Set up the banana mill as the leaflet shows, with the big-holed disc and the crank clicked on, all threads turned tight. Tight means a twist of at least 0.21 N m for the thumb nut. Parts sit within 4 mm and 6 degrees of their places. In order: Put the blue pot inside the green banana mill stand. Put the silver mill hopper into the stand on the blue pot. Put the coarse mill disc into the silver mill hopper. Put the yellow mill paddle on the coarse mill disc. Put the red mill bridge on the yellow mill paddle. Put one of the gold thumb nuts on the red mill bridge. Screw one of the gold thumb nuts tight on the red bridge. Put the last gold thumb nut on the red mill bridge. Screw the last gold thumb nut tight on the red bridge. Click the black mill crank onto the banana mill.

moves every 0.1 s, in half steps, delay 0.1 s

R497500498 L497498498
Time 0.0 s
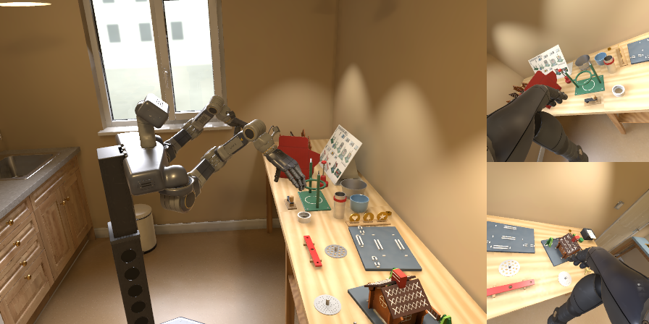C522 R544637548512599508581495441096t515488623i521606624m504606625r487607622l472604602e468632600 L501631650509600497414506449096t515512623i521394624m504394625r487393622l472396602e432623690

hold
Ri501500500r500489501l500498501
R500498497i502500500m501500500r500458494l502476507 L500500497
Rm502500500r502437467l506446496
Rm502500500r503449447l507439468
Ri501500500r502476456l505461455
Rr501496479l501489465
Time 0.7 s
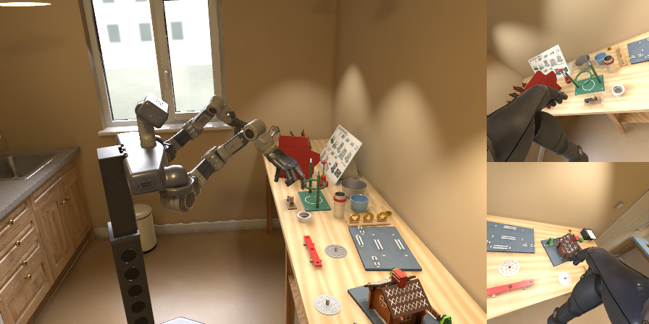C522 R544637548512599508581495441096t515488623i523606624m506606625r490540581l478542587e468632599 L501631650509600497414506449096t515512623i521394624m504394625r487393622l472396602e432623690

Rl500501483
Rr500500498
Rr500501496l501500497 Le512514497
Le529534492
Rr500500498 Le538544486
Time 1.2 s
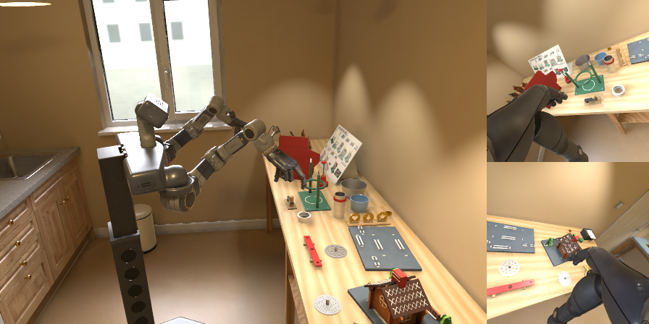C522 R544637548512599508581495441096t515488623i524605624m506606625r490540568l479539560e468632599 L501631650509600497414506449096t515512623i521394624m504394625r487393622l472396602e435626689

Rr500500499 Le534538486
hold
L497498498
hold
hold
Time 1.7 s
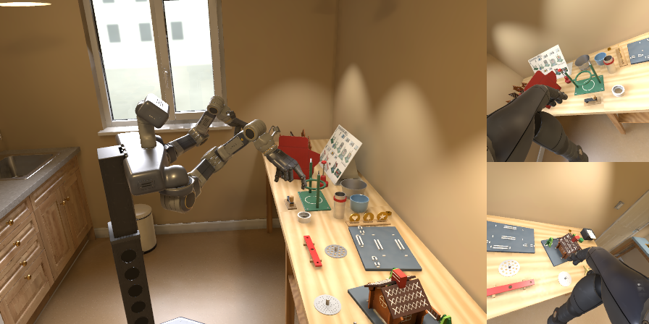C522 R544637548512599508581495441096t515488623i524605624m506606625r490540566l479539560e468632599 L501631650509600497414506449096t515512623i521394624m504394625r487393622l472396602e439631688

R498500499
hold
B505501500
B512504500
B520506501
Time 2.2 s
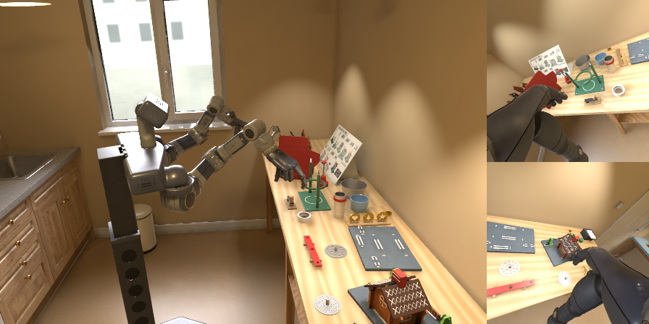C522 R545637549512599508581495441096t515488623i524605624m506606625r490540566l479539560e470632601 L502630651509600498414507449096t515512623i521394624m504394625r487393622l472396602e441631689

B527508501
B534510502
B540512502
B544513502
B548514501
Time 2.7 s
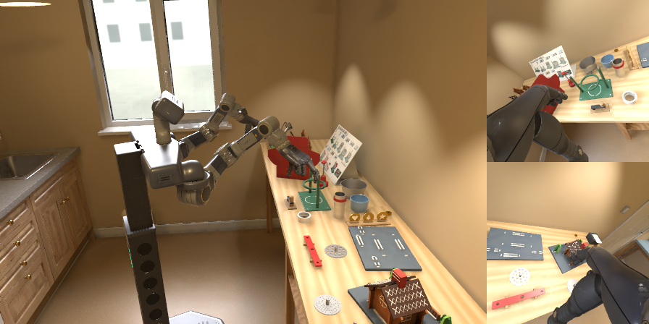C522 R561637564512599508581495442096t515488623i524605624m506606625r490540566l479539560e485632615 L517631666509600497414506449096t515512623i521394624m504394625r487393622l472396602e455631702

B551515502
B553516502
B553516502
B553516502
B552515502
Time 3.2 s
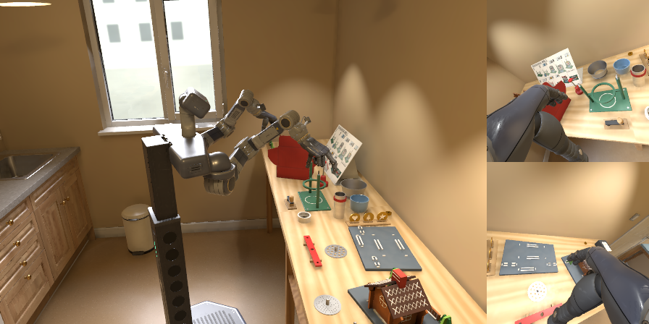C522 R584637585512599508582495442096t515488623i524605624m506606625r490540566l479539560e507632635 L539631687509600497415506448096t515512623i521394624m504394625r487393622l472396602e477631723

B550515502
B547514502
B542512502
B536510501
B530509501
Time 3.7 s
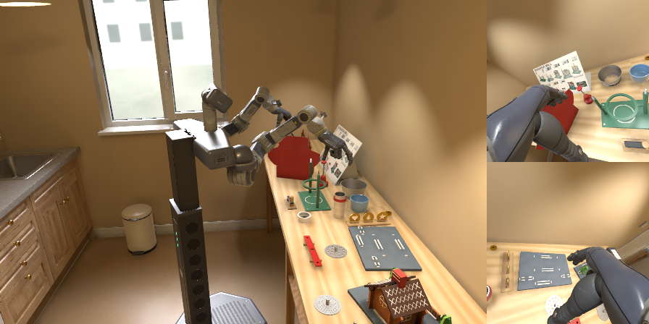C522 R604637604512599508582495443096t515488623i524605624m506606625r490540566l479539560e526632652 L558631704508600497415506448096t515512623i521394624m504394625r487393622l472396602e495631740

B524507501
B517505501
B509503500
hold
hold
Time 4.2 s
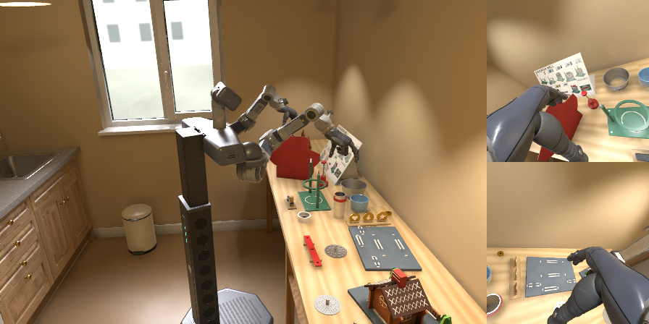C522 R610637609512599508582495443096t515488623i524605624m506606625r490540566l479539560e532632658 L564631710509600497415506447096t515512623i521394624m504394625r487393622l472396602e501630746

hold
R502498497
R510494500500500497500
R517484501499498492500e512510497
R521474499498496486500e523518493
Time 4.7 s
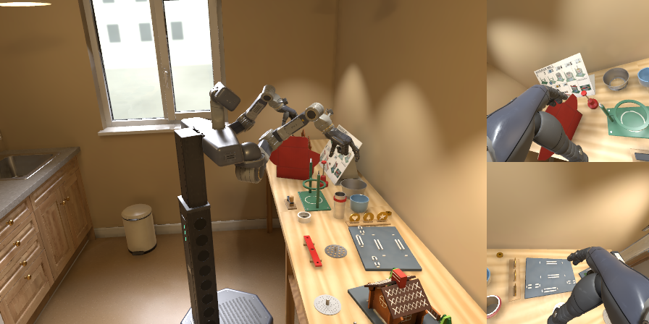C522 R611636609513599508582493443096t515488623i524605624m506606625r490540566l479539560e532632658 L564631710509600498415506447096t515512623i521394624m504394625r487393622l472396602e501631745

R528464496498496483500e527518491
R534456498497494478500e534518486
R540448500495492474500e538524484
R545442504492488474500e544526478
R548438509491486473500e552528472
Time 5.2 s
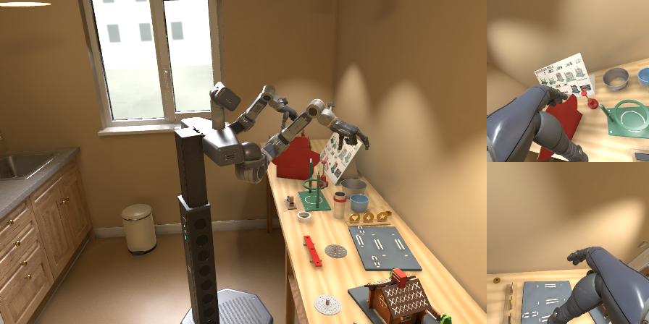C522 R622623610534594505583473451096t515488623i524605624m506606625r490540566l479539560e543638653 L564631710509600498415506447096t515512623i521394624m504394625r487393622l472396602e501631745

R549436515488484470500e554532466
R548438519485482471500e551534463
R549444528484478472500e554538456
R549450535479476474500e555542449
R548468542479474479500e557542438
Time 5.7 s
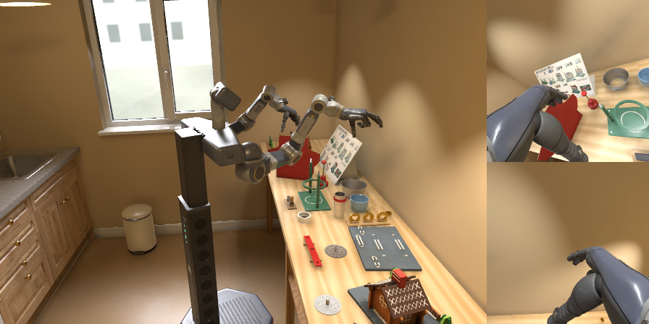C522 R637607617556583499580446473096t515488623i524605624m506606625r490540566l479539560e558647642 L564631710509600498415506447096t515512623i521394624m504394625r487393622l472396602e501631745

R551486549477470485500e553540435
R551506555476468489500e549544427
R551524559479466494500e543542424
R548542562484466498500e536542424
R543554566492466501500e530538425
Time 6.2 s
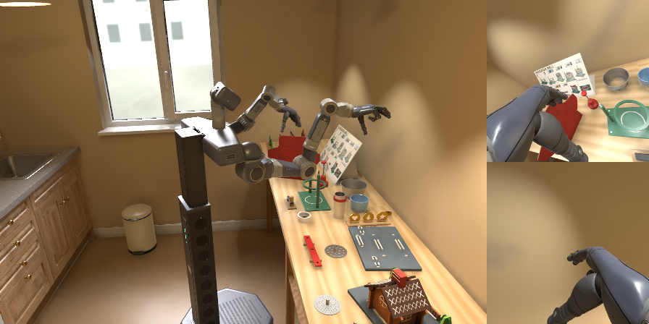C522 R652611632562578500578438508096t515488623i524605624m506606625r490540566l479539560e571657623 L564631710509600498415506447096t515512623i521394624m504394625r487393622l472396602e501631746

R537564574502466504500e526532424
R530570576511466509500e518528431
R522578573519468515500e513524437
R516586568524472521500e510520437
R511594554528478526500e509518436
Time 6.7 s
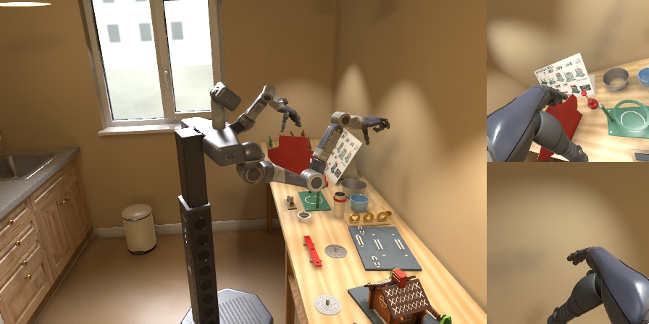C522 R660630651552583522579444525096t515488623i524605624m506606625r490540566l479539560e575664608 L564631709509600498415506447096t515512623i521394624m504394625r487393622l472396602e501631745

R507598540530482530500e505518438
R504598528530486533500e501516446
R502594517529492535500e498514450
R501590506529498535500e498512453
R500584497529500535500e496512456
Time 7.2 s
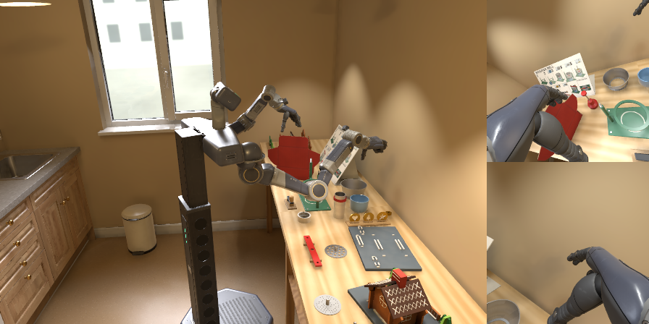C522 R661659660519584551592466521096t515488623i524605624m506606625r490540566l479539560e575669589 L564631709509600498415506447096t515512623i521394624m504394625r487393622l472396602e501631745

R500576490527504534500e495510461
R500568487526506532500e494508465
R499558484524506528500e495506471
R501550483519508525500e494506475
R499542484517508521500e496504479
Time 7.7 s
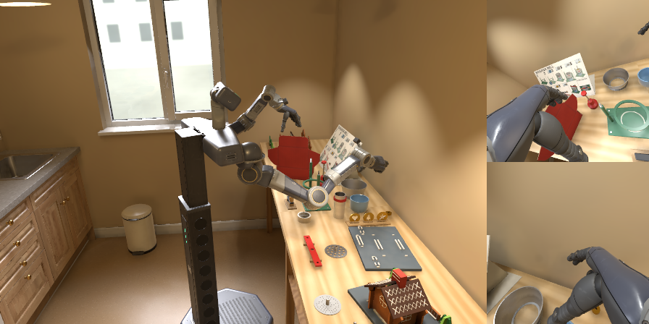C522 R661677657500573568599490510096t515488623i524605624m506606625r490540566l479539560e574672579 L564631709509600498415506447096t515512623i521394624m504394625r487393622l472396602e501631745

R500532487512506517500e497502485
R499522489509504512500e499500492
R499512492507504508500e498500496
R498504496
hold
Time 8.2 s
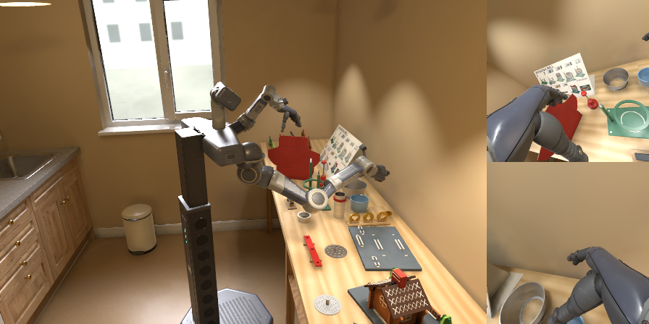C522 R661683655496567574600500505096t515488623i524605624m506606625r490540566l479539560e573673575 L564631709509600498415506447096t515512623i521394624m504394625r487393622l472396602e501630745

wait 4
R494496501
hold
hold
hold
R498534499t500508501i500489501m500492500
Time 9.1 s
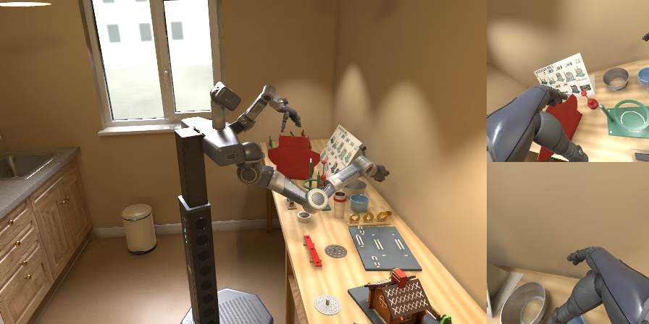C522 R661683655496567574600500505096t515488623i524605624m506606625r490540566l479539560e573673575 L564631709509600498415506447096t515512623i521394624m504394625r487393622l472396602e501630746

R498570499t500512501i500485501m500488500
R498586499t500512501i500487500m500488500
R498584499t500512500i500489500m500488500
R497568500t500513500i500488500m500488500
R497546500t500513500i500488500m500488500
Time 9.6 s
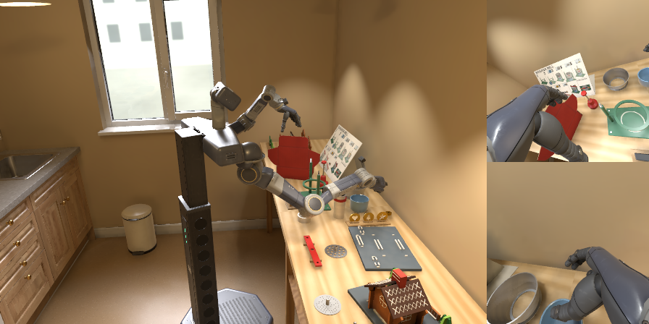C522 R661702655496567574600500505070t515504624i524587625m506590625r490540566l479539560e568682578 L564631709509600498415506447096t515512623i521394624m504394625r487393622l472396602e501630745

R497522498t500512500i500488500m500488500
Rt500511500i500488500m500488500
R498498499t500510500i500489500m500488500
Rt500509500i500495500m500490500
Rt500504500i500497500m500495500
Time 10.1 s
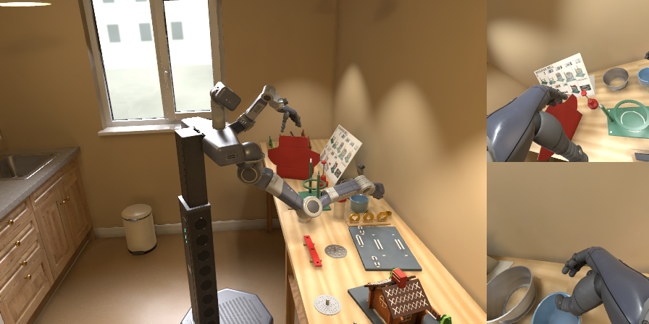C522 R661707655496567574600500505033t515521624i524568625m506571625r490540566l479539560e567683579 L564631709509600498415506447096t515512623i521394624m504394625r487393622l472396602e501630746

Rt500503500m500497500
Rt500501500
R497500500t501509498i499495499m500494498r500500498l500500498
R494516501500502500500t500504499i500498499m500498499r500500499l500500499e500502500
R493534502t500501500i500501500m500501500r500501500e498506503
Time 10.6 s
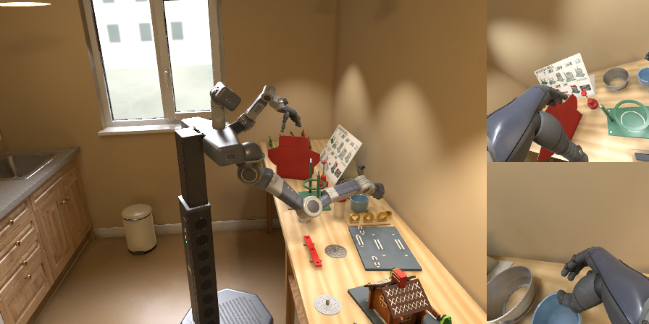C522 R661708655496567574600500505019t516530623i523564625m506564624r490540565l479539559e567683578 L564631709509600498415506447096t515512623i521394624m504394625r487393622l472396602e501631745

R494544508r500500501l500500501
R496544512
R497538513
R497532510
R497520508
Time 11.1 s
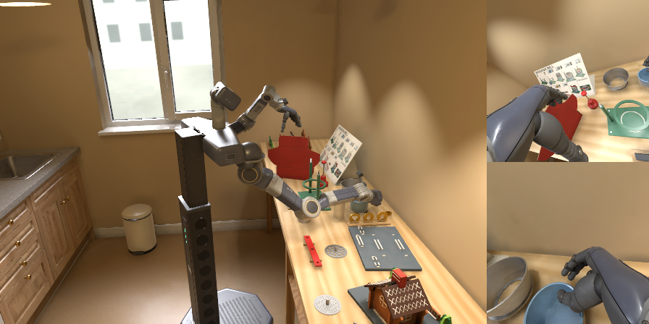C522 R660719658496567574600500505024t515528624i523566625m506567625r490540566l479539560e566686582 L564631709509600498415506447096t515512623i521394624m504394625r487393622l472396602e501630745

hold
hold
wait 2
Rt500504500i500496500m500496500
Rt500505500i500495500
Ri500495500m500495500
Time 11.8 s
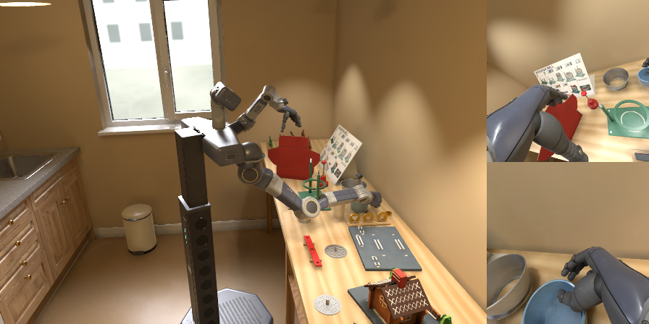C522 R660720658497567574600500505018t515531624i524563625m506564625r490540566l479539560e566686583 L564631709509600498415506447096t515512623i521394624m504394625r487393622l472396602e501630745

Rt500504500i500495500m500495500
Rt500503500i500495500m500495500
Rt500503500i500495500m500495500
Rt500504500i500495500m500495500
Rt500504500i500495500m500495500
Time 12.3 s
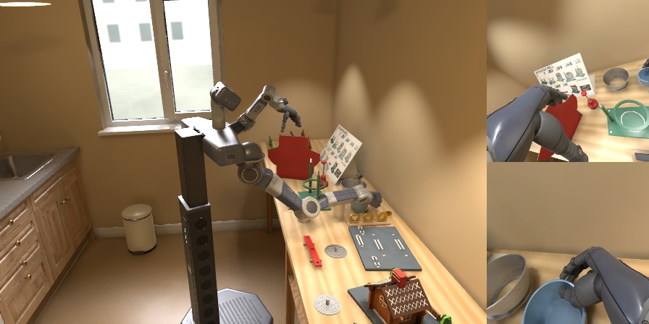C522 R660720658497567574600500505006t515536624i524556626m506557625r490540566l479539560e566686583 L564631709509600498415506447096t515512623i521394624m504394625r487393622l472396602e501630745

Rt500504500i500494500m500495500
Rt499500500i500498500m501500500
Rt501515494i498493496m500494496r500500498l500500499
Rt504531484i496486492m499487491r500500497l501500497
Rt506540476i495481489m498482488
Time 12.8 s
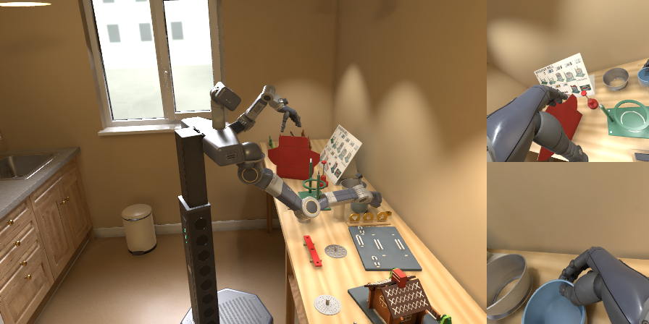C522 R660720658497567574600500505000t515540623i523553625m507553624r490540565l479539558e566686583 L564631709509600498415506447096t515512623i521394624m504394625r487393622l472396602e501630745

Rt506538477r500500497l501501497
Ri495480490r500500497l501500498
Rt506537478m498482489l500500498
Rr500500497l500500498
R496492499
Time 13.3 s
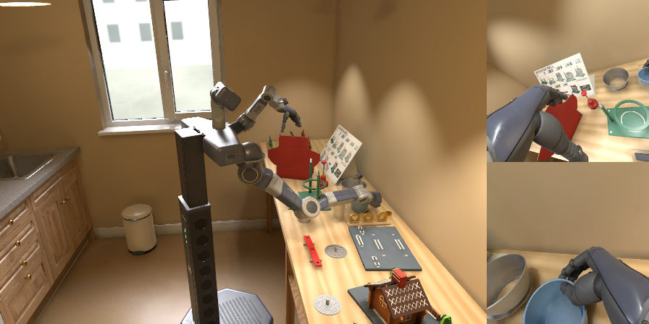C522 R660720658497567574600500504000t515541623i525552625m506553624r490540561l479540555e566686583 L564631709509600498415506447096t515512623i521394624m504394625r487393622l472396602e501630746

R496466499r500501497l500501498
R496436499
R496414499
R496404499i494482490r500501498l500501498e522466484
R497396500e525460487
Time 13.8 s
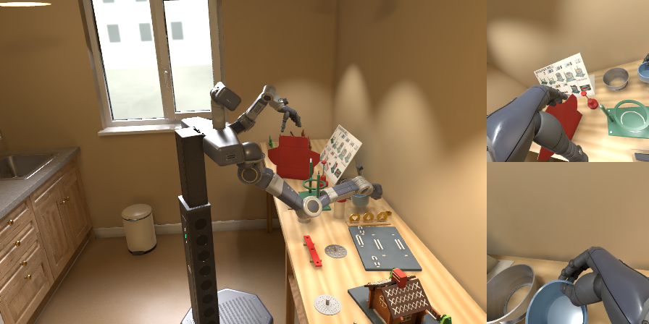C522 R660704658497567574600500504000t514540623i524551625m506553624r490541558l479541552e568682579 L564631709509600498415506447096t515512623i521394624m504394625r487393622l472396602e501630745

R496392499e526458492
R494392501r499501499e525454497
R496392499e527448498
R496394499e526446502
R496394499e525444507
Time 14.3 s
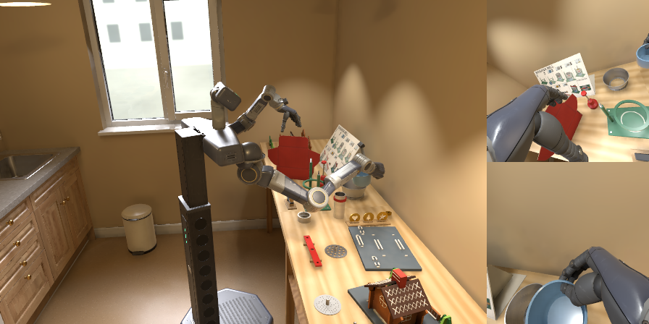C522 R660675658497567574600500504000t514540623i523551625m506553624r490542556l478541551e574669576 L564631709509600498415506447096t515512623i521394624m504394625r487393622l472396602e501630745

R496392502500498500500e523440510
R496394502e521436511
R494402501
R496420499
R497464500
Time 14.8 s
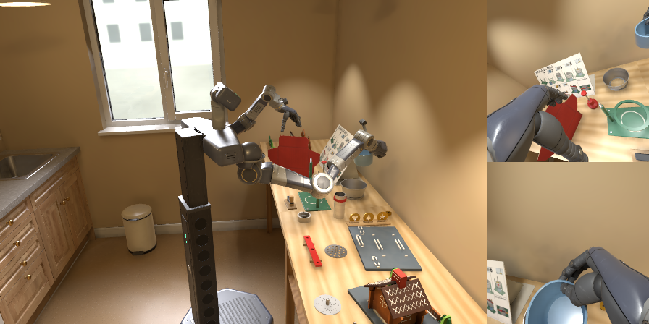C522 R660649658497567574600500505000t514540623i523551625m506553624r490542556l478541551e579654579 L564631709509600498415506447096t515512623i521394624m504394625r487393622l472396602e501631745

R497504500
R498516499
hold
R496498499
hold
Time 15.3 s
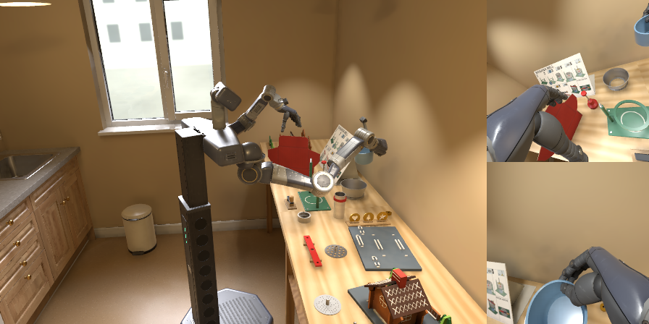C522 R660650658497567574600500505000t514540623i523551625m506553624r490542556l478541551e579655579 L564631709509600498415506447096t515512623i521394624m504394625r487393622l472396602e501630745

hold
Rt508538477r500501500 B501503499
B502509497
B504516495
B505522493
